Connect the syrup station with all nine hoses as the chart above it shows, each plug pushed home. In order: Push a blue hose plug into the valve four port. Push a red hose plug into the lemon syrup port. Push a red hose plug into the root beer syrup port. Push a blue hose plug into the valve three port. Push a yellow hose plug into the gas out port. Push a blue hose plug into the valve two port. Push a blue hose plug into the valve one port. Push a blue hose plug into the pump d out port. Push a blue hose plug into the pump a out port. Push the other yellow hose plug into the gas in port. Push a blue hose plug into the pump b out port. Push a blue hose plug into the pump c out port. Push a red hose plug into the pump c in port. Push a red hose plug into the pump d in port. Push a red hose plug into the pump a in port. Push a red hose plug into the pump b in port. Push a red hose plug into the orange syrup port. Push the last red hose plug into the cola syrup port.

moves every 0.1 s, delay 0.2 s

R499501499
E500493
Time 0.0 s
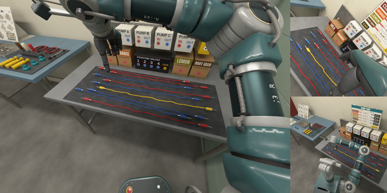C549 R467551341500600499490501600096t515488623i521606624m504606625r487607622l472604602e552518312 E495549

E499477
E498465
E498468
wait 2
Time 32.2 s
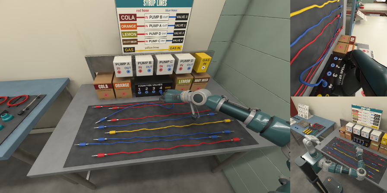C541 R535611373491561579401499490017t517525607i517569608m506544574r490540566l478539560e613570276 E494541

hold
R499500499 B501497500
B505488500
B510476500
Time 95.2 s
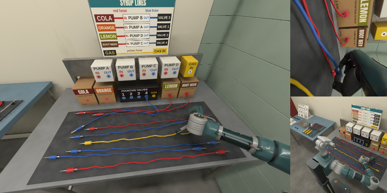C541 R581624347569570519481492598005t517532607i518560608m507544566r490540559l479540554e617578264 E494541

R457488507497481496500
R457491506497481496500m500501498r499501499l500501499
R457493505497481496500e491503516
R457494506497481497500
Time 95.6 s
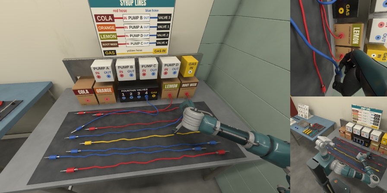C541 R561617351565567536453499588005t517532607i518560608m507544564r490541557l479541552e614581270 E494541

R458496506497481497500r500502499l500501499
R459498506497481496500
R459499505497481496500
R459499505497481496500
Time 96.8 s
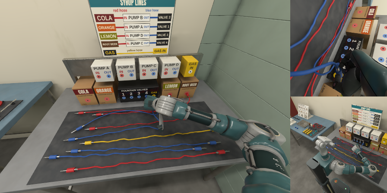C541 R511614361532566567405520526005t517532607i518560609m507545563r490543556l478542551e594584294 E494541

R459497512497480497500
R462498517497482497500
R468499525498486497500
R477501528499491498500
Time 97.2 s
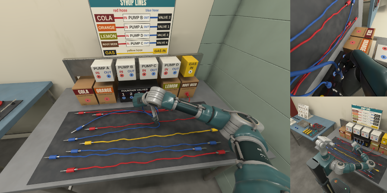C541 R492613368515569571403525496005t517532607i518560609m507545563r490543556l478542551e583581303 E494541

R488503525
R496502517
hold
R500500501
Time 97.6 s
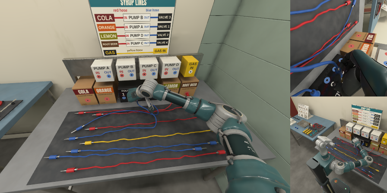C541 R487614377512569571404526490005t517532607i518560608m507545563r490543556l478542551e575579308 E494541

hold
R500501499500500500500
hold
hold
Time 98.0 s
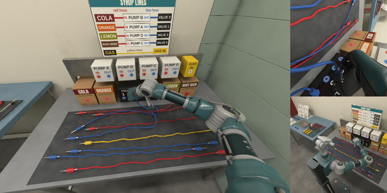C541 R487614378512569571404526490005t517532607i518560608m507545563r490543556l478542551e574579308 E494541

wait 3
R503513501
R507526504500501500500
R509533505
R508530506500501500500
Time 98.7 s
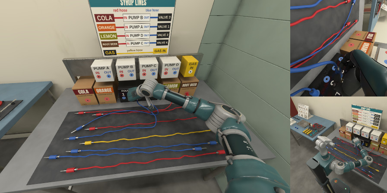C541 R489619379512570571404526490005t517532607i518560608m507545563r490543556l478542551e575581307 E494541

R505522509
R502513512
R500506508
hold
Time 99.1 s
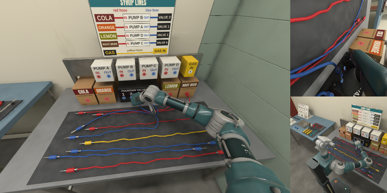C541 R491628382513570571404526491005t517532607i518560608m507545563r490543556l478542551e574585306 E494541

R499500499
hold
hold
hold
hold
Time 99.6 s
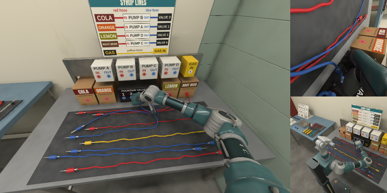C541 R492629384512570571404526491005t517532607i518560608m507545563r490543556l478542551e574585306 E494541

R498501498
hold
hold
hold
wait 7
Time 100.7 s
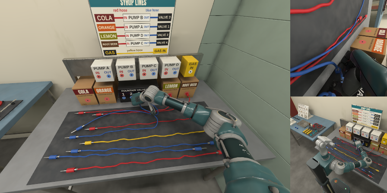C541 R491629383512570571404526491005t517532607i518560608m507545563r490543556l478542551e574585306 E494541

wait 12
R500500500
R500500501
R499500502
R498501503
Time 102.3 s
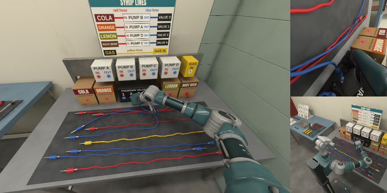C541 R491629384512570571404526491005t517532607i518560608m507545563r490543556l478542551e574585306 E494541

R498501503
R498501503
R499500503
R499500503
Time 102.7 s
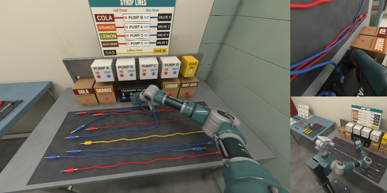C541 R491630385512570571404526491005t517532607i518560608m507545563r490543556l478542551e572585307 E494541

R500500504
R499500504
R499500504
R499500504
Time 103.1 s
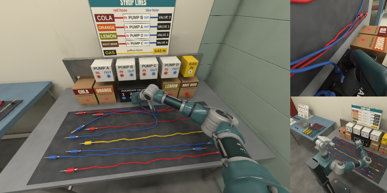C541 R491630387512570571404526491005t517532607i518560608m507545563r490543556l478542551e571585307 E494541

R499500504
R500500498
hold
Rt504524484i505477484
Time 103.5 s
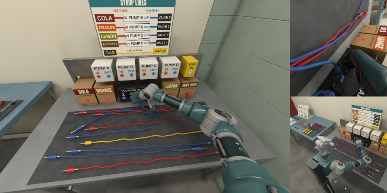C541 R491630388512570571404526491005t517532607i518560608m507545563r490543556l478542551e571585308 E494541

hold
hold
hold
R499499501
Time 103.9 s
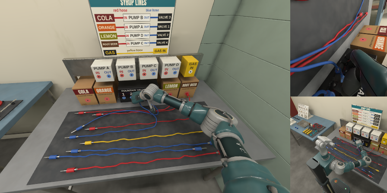C541 R491630387512570571404526491005t517532607i518560608m507545563r490543556l478542551e571585307 E494541

R499499502
R499499504500501500500
R500499507
R500499510502500500500
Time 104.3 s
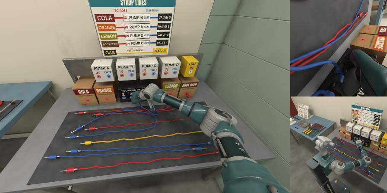C541 R491630388512570570404526491005t518532607i518560608m507545563r490543556l478542551e570585308 E494541

R500500512504500500500
R501500511505499500500
R501500514505499500500
R501500516
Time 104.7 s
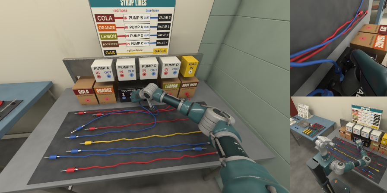C541 R490629392511567573404526490005t522532606i518560608m507545563r490543556l478542551e569585309 E494541

R501500516503501500500
R501500515
hold
hold
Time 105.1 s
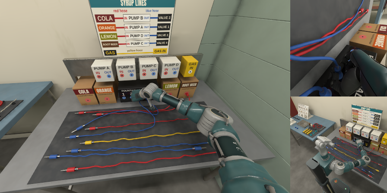C541 R490629395510565575404526491005t524533606i518560608m507545563r490543556l478542551e567585309 E494541

hold
R502501500
R501501495
R501502495
R500502496
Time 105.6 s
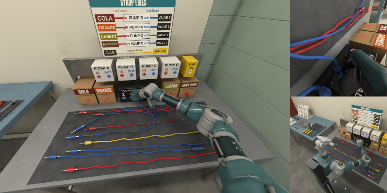C541 R490629394511564576404526491005t523533606i518560609m507545563r490543556l478542551e568585308 E494541

Rt500523486i506476482
hold
hold
R499500499
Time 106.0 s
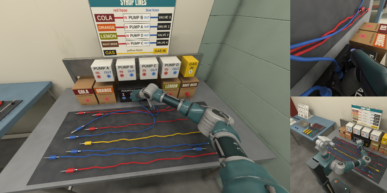C541 R490629394511565575404526492004t521533606i518561609m507545563r490543556l478542551e569585308 E494541

hold
hold
hold
hold
hold
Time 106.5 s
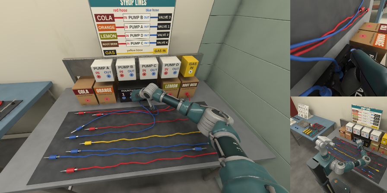C541 R490629394511565575404526491005t521533607i519561610m507545563r490543556l478542551e568585308 E494541

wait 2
Rt500519490i504480486
Rt500507497i502491496
Rt500499500i500501500
hold
Rt500498500i499502500
Rt500498500i499502500
Rt499495500i499506499m500500501r500500501l500500501
Rt497491500i499507499m500499505r500498504l500498504
Rt497494500i500505499m500498507r500499503l500499503
Rt497498500i500502499m500498508r500498506l501498505
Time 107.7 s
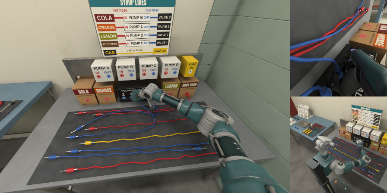C541 R490629394511565575404526492012t521528607i517566609m507545563r490543556l478542551e568585308 E494541

Ri500500499m500500506r500499505l501500503
R498494492r500500504l500500503
R497487483m500501502r500500502l500500502
R499480472r500500502
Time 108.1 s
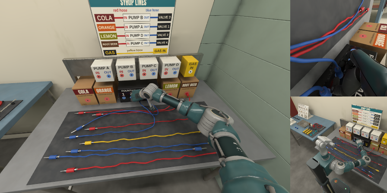C541 R490628393511565575404527492017t517525607i517569608m507543573r490541563l479540557e569585308 E494541

R501478465l500500501
R504477458r500500502l500500501
R507477453499501500500
R514479453500505501500
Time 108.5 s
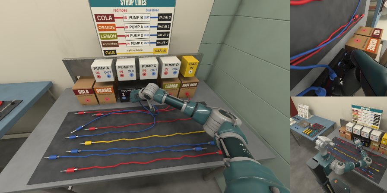C541 R490619379511564576404526492016t517525607i517569608m507544574r490540565l478540558e577584305 E494541

R520483457501511502500
R525489466501515503500l501499501
R526494475501518503500
R526498483501519503500
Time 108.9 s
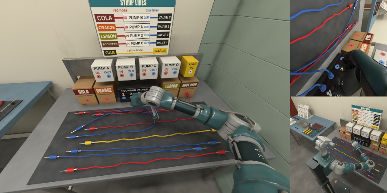C541 R498611362519564575403523505016t517525607i517569608m507544574r490541566l478539559e588584299 E494541

R525500487501519503500
R526501490501519503500
R526502491502519502500
R527502492502519502500e508501492
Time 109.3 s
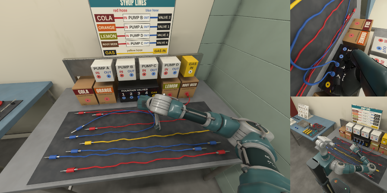C541 R509611356534564569406519528016t517525607i517569608m507544574r490541566l479539560e593586294 E494541

R528502491502519503500
R530501491502519503500
R532501491501519503500
R533501490501519503500
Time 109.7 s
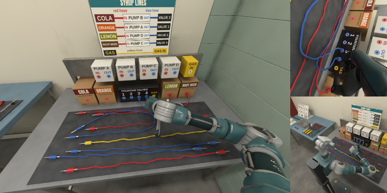C541 R521611353548564559416514553016t517525607i517569608m507544574r490541566l479539560e597587289 E494541

R535500490502519502500
R537500489502519502500
R540501489502519503500
R543501488502519503500
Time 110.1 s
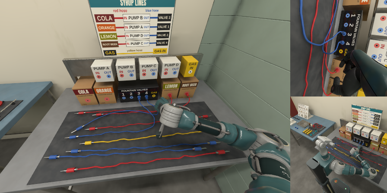C541 R539611348562566544436509576016t517525607i517569608m507544574r490541566l479539560e602587284 E494541

R545501487501519502500e521487480
R547501487501519502500e522483478
R550501487502518503500
R552502485502516503500
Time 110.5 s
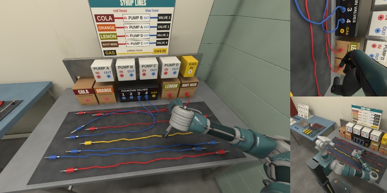C541 R556611343568567529456505590016t517525607i517569608m507544574r490541566l479539560e611582275 E494541

R552503485501514502500
R551505485501512501500
R552506485501510501500
R551508485501508501500
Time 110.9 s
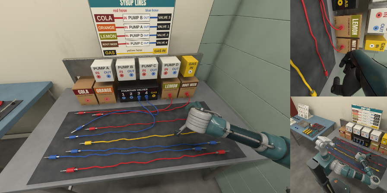C541 R578612337570570515477502597016t517525607i517569608m507544574r490541566l479539560e620571260 E494541

R548511486500507501500
R533517490500504501500
R515520495
R503515498500501500500
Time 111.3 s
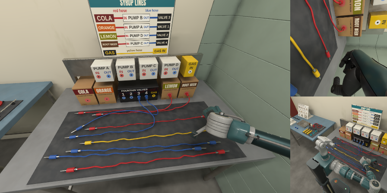C541 R599616331571570507489501599016t517525607i517569608m507544574r490541566l479539560e625558247 E494541

hold
R499501499
hold
R500503500
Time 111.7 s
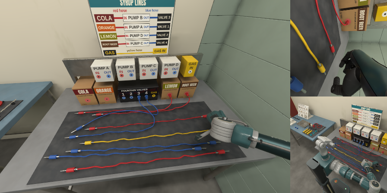C541 R601621330570571507490500599016t517525607i517569608m507544574r490541566l479539560e625558248 E494541

R503517504503500500500
R507533507505500500500
R506539506504499500500
R503535504503499500500
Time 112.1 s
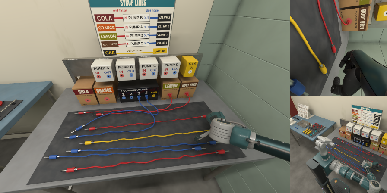C541 R603630332570570510490496599016t517525607i517569608m507544574r490541566l479539560e625561249 E494541

R500522501
hold
R500500499500500500500
hold
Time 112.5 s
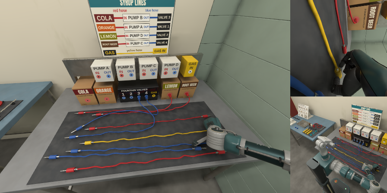C541 R603638333570570512489494599016t517525607i517569608m507544574r490541566l479539560e624566250 E494541

hold
R499500500
hold
R499501500
R499502499
R499503499
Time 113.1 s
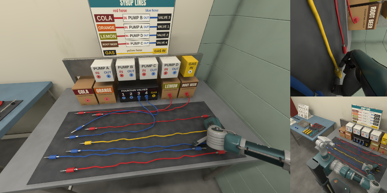C541 R603638333570570511489495599016t517525607i517569608m507544574r490541566l479539560e624566250 E494541

hold
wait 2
Rt501505500i501495500
hold
Ri501495500
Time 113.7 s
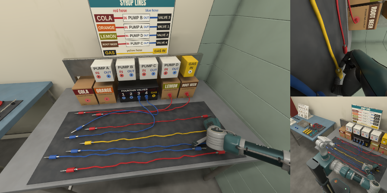C541 R603638333570571511489495599016t517525607i517568608m507544574r490541566l479539560e624566251 E494541

Rt500502500i500495500
Rt500502500i500495500
Rt500502500i500495500
Rt500503500i500495500
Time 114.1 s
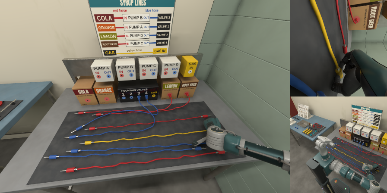C541 R603638333570571511489495599008t517530607i518562608m507544574r490541566l479539560e624566251 E494541

Rt501502498i501496498
Rt502512494i503489493m500500498r500500497l500501498
Rt502520489i504482487m500500497l501500497
R499496499t502516492i503485490m500500497r500500497
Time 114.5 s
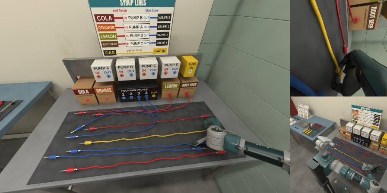C541 R603638333570570511489495599006t518531606i519559608m507544573r490541566l479539559e624566251 E494541

R499487499t501512495i501487493m500500497r500500497l501500497
R498474500500499500500t501511495i502488494m500500497r500500497
R494462502500497500500m500500497r500500497l500500498
R486460505501493500500m500500497r500500497l500500498
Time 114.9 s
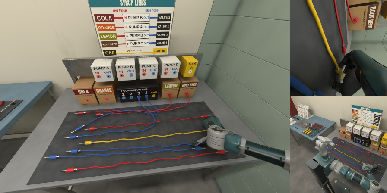C541 R603635333570570511489495599005t518532606i518560608m507544570r490540562l479539556e624563249 E494541

R475469509501487501500
R467480512500482501500t501510495m500500497r500501497l500501498
R464486514500480501500
R464490514501480501500t501513493i502485491m500500497l500501498
